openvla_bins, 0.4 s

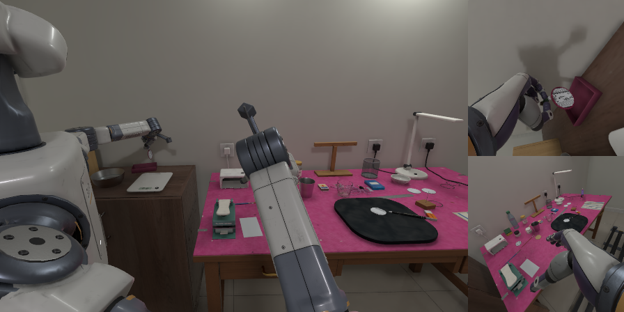R 79 49 571, -29 43 86, 90 -17 39, 96, tips 15 -12 123, 21 106 124, 4 106 125, -13 107 122, -28 104 102. L -507 -39 1286, -58 74 34, 0 42 -91, 0, tips 18 -35 106, 19 -56 108, 7 -44 67, -10 -42 59, -21 -41 54. Base. Camera 533, -3 -95 -32

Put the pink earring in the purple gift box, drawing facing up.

128 128 128 128 128 128 255 128 128 128 128 128 128 128 128 128 128 128 128 128 128 128 115 137 140 132 112 122 0 128 128 127 128 129 127 128 128 128 128 128 127 128 128 128 128 128 128
